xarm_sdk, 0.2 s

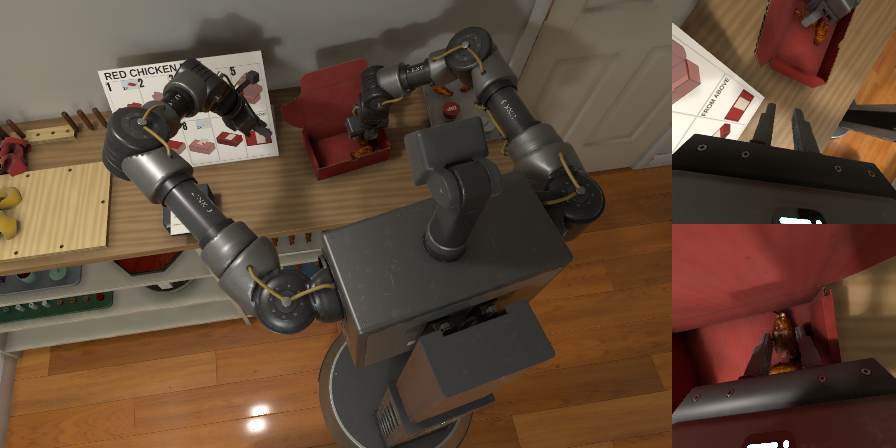R 618 -88 27, 31 0 -95, 0 -100 0, 33. L 615 187 182, 0 -46 -89, -98 -17 9, 24. Base. Camera -205 249 1226, 43 -13 -90, -33 -94 -3
right.set_servo_cartesian([618.1, -87.7, 27.5, 179.8, -18.2, 0.1])
right.set_gripper_position(257)
left.set_servo_cartesian([615.2, 187.2, 181.7, 174.3, -27.1, -77.6])
left.set_gripper_position(186)
base.move(0.0, 0.0, 0.0)

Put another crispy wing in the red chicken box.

right.set_servo_cartesian([617.3, -88.6, 25.3, 179.9, -17.9, 0.6])
right.set_gripper_position(365)
left.set_servo_cartesian([615.5, 187.0, 181.5, 174.2, -27.1, -77.6])
